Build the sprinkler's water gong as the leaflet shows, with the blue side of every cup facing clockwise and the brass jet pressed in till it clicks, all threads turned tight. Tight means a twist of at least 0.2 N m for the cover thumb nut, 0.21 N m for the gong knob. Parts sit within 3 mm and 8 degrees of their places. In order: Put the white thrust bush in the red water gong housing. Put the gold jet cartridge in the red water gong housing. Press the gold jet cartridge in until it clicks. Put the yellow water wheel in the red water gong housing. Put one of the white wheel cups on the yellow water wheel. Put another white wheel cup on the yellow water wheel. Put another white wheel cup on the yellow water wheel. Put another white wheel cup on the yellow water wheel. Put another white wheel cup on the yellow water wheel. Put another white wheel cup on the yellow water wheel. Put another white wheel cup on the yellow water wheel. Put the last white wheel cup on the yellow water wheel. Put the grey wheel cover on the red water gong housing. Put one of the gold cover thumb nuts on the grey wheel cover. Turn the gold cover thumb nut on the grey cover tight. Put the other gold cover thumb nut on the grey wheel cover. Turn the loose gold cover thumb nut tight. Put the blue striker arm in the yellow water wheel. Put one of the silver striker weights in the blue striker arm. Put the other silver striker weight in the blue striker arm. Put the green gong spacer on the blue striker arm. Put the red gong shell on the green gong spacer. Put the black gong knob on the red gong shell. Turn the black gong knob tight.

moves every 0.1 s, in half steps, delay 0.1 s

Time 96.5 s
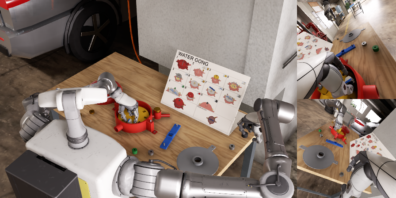C538 R599772527499600500442500581024t515523622i517578624m507547580r489544572e590732425 L470801592502600499404502528018t515473634i516425635m507453579r489457571e363767580

L446460526500486500500
L421476537500478500500
L408488542500472500500
L406494544500468500500
L406500544500466502500
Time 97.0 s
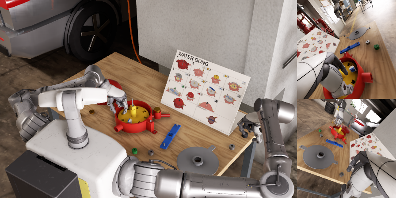C538 R598772527499600500442499581024t515523622i517578624m507547580r489544572e590732425 L454793600502600500401502511018t515473634i516425635m507453580r489457571e347759576

L406502544500462502500
L408502542500460502500
L408504542500460502500
L408504544500460500500
L406506544502460500500
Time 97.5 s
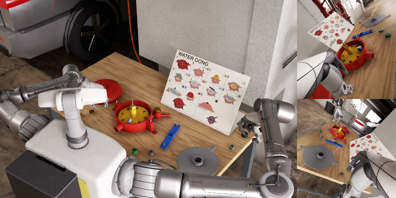C538 R598772527499600500442499581024t515523622i517578624m507547580r489544572e590732425 L429793612501600500403501476018t515473634i516425635m507453580r489457571e328750564

L406508542502460502500
L408508542500460502500e465482463
L408508542500464502500e473488468
L408508542500466502500e476486472
L408508542500468502500
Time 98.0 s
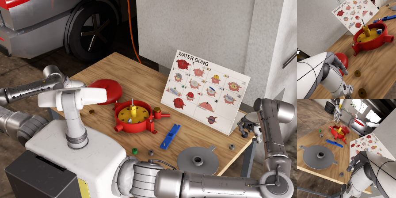C538 R598772527499600500442499581024t515523622i517578624m507547580r489544572e590732426 L404795624501600500418501442018t515473634i516425635m507453580r489457571e316743552

L412508541500474502500
L427508534502480502500
L446506524502486502500
L471502512
hold
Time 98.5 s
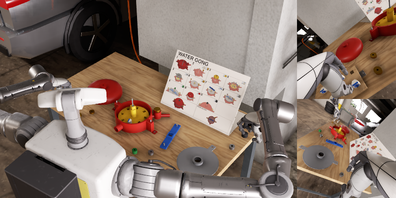C538 R598772527500600500442500581024t515523622i517578624m507547580r489544572e590732426 L383798634500600500433500425018t515473634i516425635m507453580r489457571e311739547

hold
L500498496500500500500
hold
L502500496
L509506491
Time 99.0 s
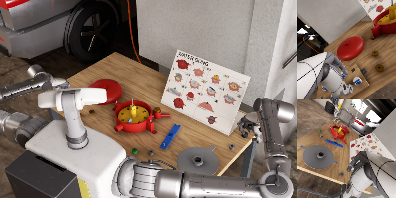C538 R598772527500600500442500581024t515523622i517578624m507547580r489544572e590732426 L381798635500600500434500425018t515473634i516425635m507453580r489457571e311739546

L515516483
L513530485500502500500
L509538491
L504532496
L500524498
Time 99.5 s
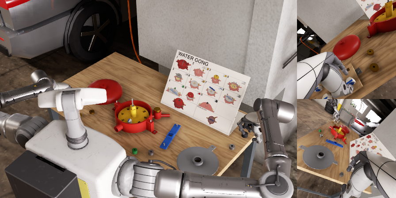C538 R598772527500600500442500581024t515523622i517578624m507547580r489544572e590732426 L385805632500600500433500426018t515473634i516425635m507453580r489457571e312744546

hold
L498502496
hold
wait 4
L500496498
hold
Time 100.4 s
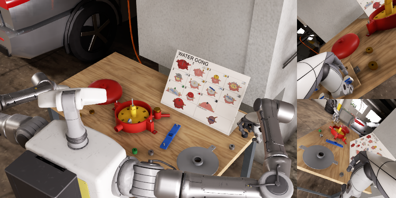C538 R598772527500600500442500581024t515523622i517578624m507547580r489544572e590732426 L384808632500600500433500426018t515473634i516425635m507453580r489457571e312746546

hold
hold
Lt501496500i500503500
Lt501495500i500505500
Lt501495500i500505500
Lt501496500i500505500
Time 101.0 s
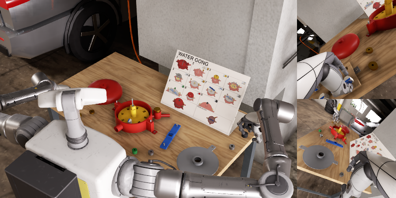C538 R598772527500600500442500581024t515523622i517578624m507547580r489544572e590732426 L385808632500600500433500426012t515469634i516428636m507453580r489457571e312746546

Lt500496500i500505500
Lt501496500i501505500
Lt501496500i501506500
Lt501496500i501505500
Lt500498499i500503499
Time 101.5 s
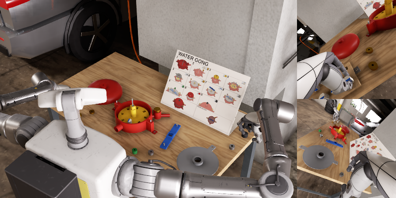C538 R598772527500600500442500581024t515523622i517578624m507547580r489544572e590732426 L385807632500600500433500426004t516465635i517435636m507453580r489457571e312746546

Lt500495498i500505498m500500497r500500497
L500492498
L500482498t501493499i501506499m500500496r500500497
L507466493500506500500m500500497r500500497
L521448486500516500500m500500497
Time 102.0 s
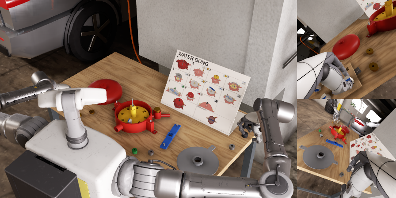C538 R598772527500600500442500581024t515523622i517578624m507547580r489544572e590732426 L385805632500600500433500426004t516464634i517436636m507453576r489457568e312745546

L546442478502530500500
L573448466500546500500m500500498r500499498
L588460459498558500500
L590468459500564498500
L586474461500566498500
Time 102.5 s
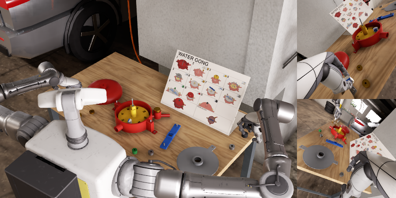C538 R598772527500600500442500581024t515523622i517578624m507547580r489544572e590732426 L402793624499600500410500457003t516464635i517436636m507453573r489456565e315738553

L582480461498566500500
L579484463498566500500
L579486465498568498500
L579488465498566498500
L581490463500566500500
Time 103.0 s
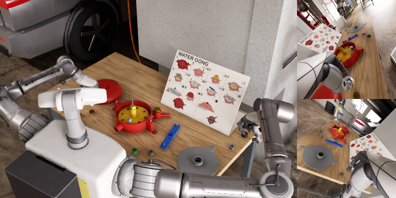C538 R598772527500600500442500581024t515523622i517578624m507547580r489544572e590732426 L424788615500600500402500518003t516464635i517436636m507453573r489456565e330747567

L582492461500566500500
L584494461500566500500
L590498459500564500500
L596504456500562500500
L588518457500554500500
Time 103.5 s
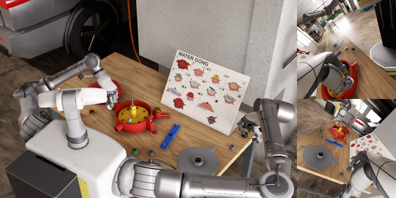C538 R598772527500600500442500581024t515523622i517578624m507547580r489544572e590732425 L447788605500600500431500572003t516464635i517436636m507453573r489456565e356755582

L569536466500540500500
L542544479500524500500
L515536491
L498522498
L496508498
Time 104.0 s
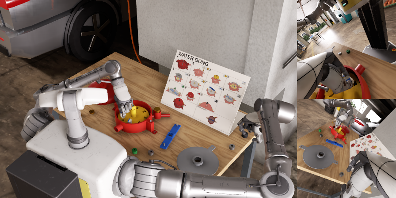C538 R599772527499600500442500581024t515523622i517578624m507547580r489544572e590732425 L461797599500600500452500588003t516464635i517436636m507453573r489456565e375761586

hold
hold
hold
L494502501496500498500
L492506501492500495500
L494510499494500496500
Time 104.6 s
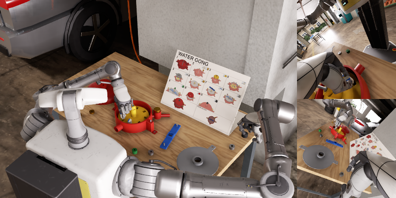C538 R599772527499600500442499581024t515523622i517578624m507547580r489544572e590732425 L461798599500600499452501588003t516464635i517436636m507453573r489456565e375762586

L496512500
L498514500
L498512498
L498506498
hold
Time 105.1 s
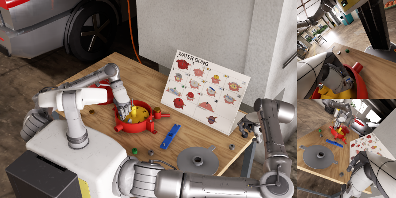C538 R599772527499600500442500581024t515523622i517578624m507547580r489544572e590732425 L460801599502600497452504588003t516464635i517436636m507453573r489456565e374764585

hold
L498504500
L498508498500498500500
L503506490500482500500
L509500483500464500500
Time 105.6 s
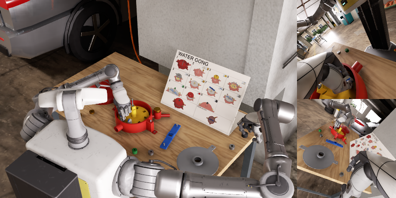C538 R599772527499600500442500581024t515523622i517578624m507547580r489544572e590732425 L460803599502600497451504587003t516464635i517436636m507453573r489456565e374765584

L516498479500450500500
L520500478500442498500
L524500478500440498500
L526498480500440498500
L525500486500446498500
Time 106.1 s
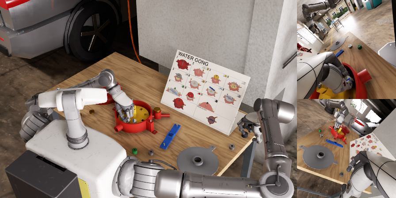C538 R598772527499600500442499581024t515523622i517578624m507547580r489544572e590732425 L465803594503600498418503556003t516464635i517436636m507453573r489456565e365769580

L519500490500458498500
L510498495500476498500
hold
hold
L498500498
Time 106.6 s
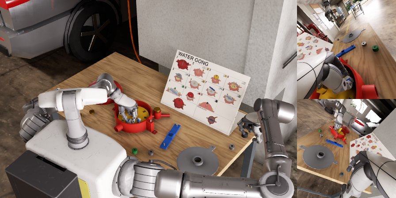C538 R599772527499600500442500581024t515523622i517578624m507547580r489544572e590732425 L470803592504600499404504528003t516464635i517436636m507453573r489456565e363773577

Lt500496499i500505498
Lt500499500i500502500
Lt500501500i500499500
hold
Lt500501500i500499500
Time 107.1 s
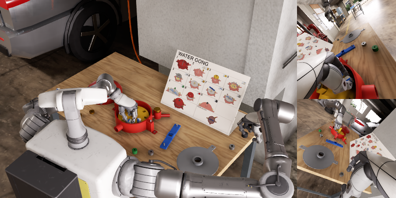C538 R599772527499600500442500581024t515523622i517578624m507547580r489544572e590732425 L470803592504600499404504528005t516465635i517435637m507453573r489456565e363773577

Li500499500
Lt500503500i500497500
Lt499506499i499494499m500500502r500500502
Lt499508499i499491499m500501503r500501504
Lt499505500m500500505r500501505
Li500497500m500501503r500500504
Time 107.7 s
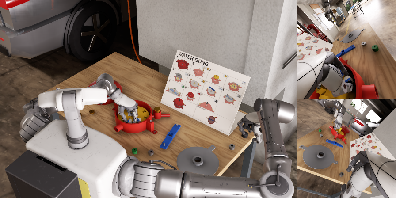C538 R599772527499600500442500581024t515523622i517578624m507547580r489544572e590732425 L470803592504600499404504528014t515471634i516429635m507453575r489456567e363773577

Lm499500502
L498496500m499499502
L498488500m500499502r500500501
L496476500
L483460509500496500500m500500501
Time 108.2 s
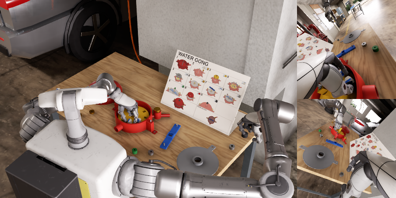C538 R599772527499600500442500581024t515523622i517578624m507547580r489544572e590732425 L470801592504600499404504528018t515473635i517425635m507453580r489456571e363772577

L466452521500490500500
L441464539500484500500
L419478555500478502500
L408490563500472502500
L406496562500468502500
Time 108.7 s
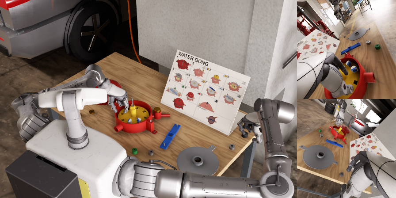C538 R598772527499600500442499581024t515523622i517578624m507547580r489544572e590732425 L456793602504600500401504514018t515473635i517425635m507453580r489456571e353765576

L409500561500464502500
L408502563500462502500
L410502563500462502500
L411504561500460502500
L409506561500460502500
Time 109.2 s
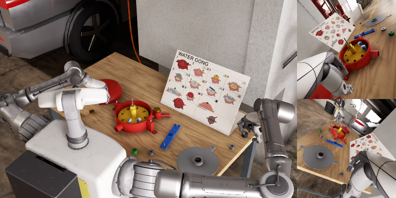C538 R598772527499600500442499581024t515523622i517578624m507547580r489544572e590732425 L431793619503600500402502479018t515473635i517425635m507453580r489456571e335758568

L409506561502460502500
L411506561502460502500
L410506563500460502500
L411508561500464502500
L411508561500466502500
